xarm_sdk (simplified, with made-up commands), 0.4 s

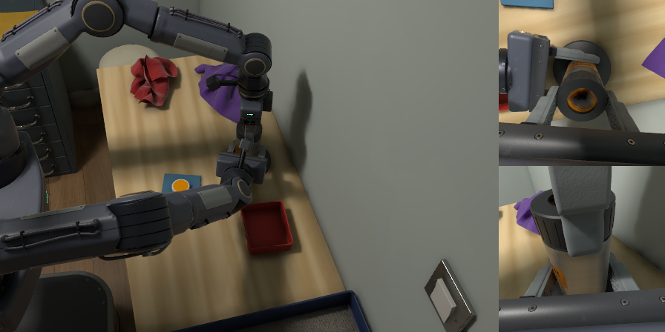R 648 168 863, 32 88 -34, 94 -34 0, 60. L 647 160 940, 0 0 -100, 22 97 0, 59. Base. Camera 454 -733 1917, 14 62 -77, 99 -16 5
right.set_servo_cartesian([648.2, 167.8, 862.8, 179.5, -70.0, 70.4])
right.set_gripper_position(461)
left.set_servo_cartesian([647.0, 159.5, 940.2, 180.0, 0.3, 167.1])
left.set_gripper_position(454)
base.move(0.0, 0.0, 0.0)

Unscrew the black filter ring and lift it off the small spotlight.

right.set_servo_cartesian([648.6, 168.6, 862.9, 179.7, -69.9, 70.0])
right.set_gripper_position(386)
left.set_servo_cartesian([644.1, 158.8, 941.4, 179.8, 0.2, 225.1])
left.set_gripper_position(378)
base.move(-0.1, 0.0, 0.0)
